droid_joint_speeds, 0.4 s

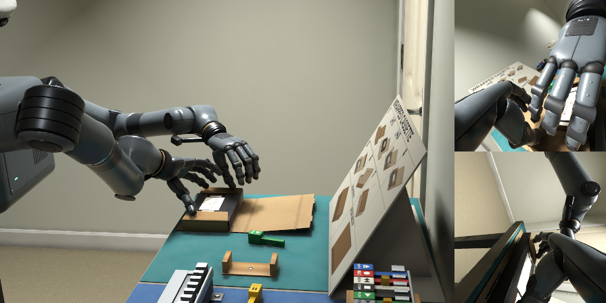R joints 99 49 -113 125 2 -36 58, 496 87 41, 66 3 -75, 6 99 10, 96, tips 16 -36 108, 31 122 113, 6 124 114, -20 123 110. L joints 14 60 -18 124 73 -37 -9, 568 144 61, 33 -37 -87, -56 66 -50, 44, tips 17 -17 123, 26 -78 125, 6 -77 124, -15 -78 121. Torso joints 565. Camera 754 -1203 560, -15 94 -30, 99 14 -5

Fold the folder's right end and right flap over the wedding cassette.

[0.00, -0.08, -0.04, -0.06, 0.02, -0.01, -0.04, 0.00, 0.001, 0.004, 0.002, 0.000, 0.000, 0.000, 0.000, 0.000, 0.000, 0.000, 0.000, 0.000, -0.01, -0.01, -0.01, -0.01, 0.01, 0.01, -0.02, 0.40, 0.000, 0.000, 0.000, 0.000, 0.000, 0.000, 0.000, 0.000, 0.000, 0.000, 0.000, 0.000, 0.006]
